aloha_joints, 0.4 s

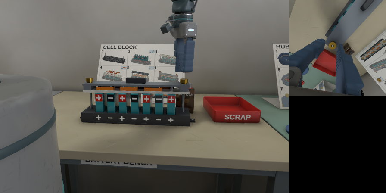R joints 52 44 87 1 49 29, 419 -488 987, 0 1 -100, 99 16 1, 37. Torso joints 264. Base. Camera -311 -275 1079, 96 -11 -25, -12 -99 -1
[0.900, 0.773, 1.510, 0.013, 0.861, 0.504, 0.41, 0.264, 0.000, 0.000, 0.000]

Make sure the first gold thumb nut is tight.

[0.905, 0.785, 1.499, 0.001, 0.855, 0.488, 0.41, 0.264, 0.000, 0.000, 0.000]
